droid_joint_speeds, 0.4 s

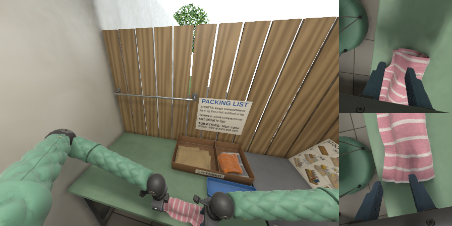R joints 72 45 -114 133 -133 60 9, 451 -73 77, 7 25 -97, 100 1 7, 42. L joints 73 50 -114 135 -131 68 4, 458 140 83, 7 -10 -99, 100 -1 8, 32. Torso joints 833. Base. Camera 152 22 822, 86 22 -46, 25 -97 0

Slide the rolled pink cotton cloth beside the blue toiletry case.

[0.08, -0.20, 0.07, -0.08, 0.24, 0.19, 0.05, 0.45, 0.18, 0.20, 0.05, -0.07, 0.35, -0.06, -0.39, 0.63, 0.000, 0.000, 0.000, 0.000]
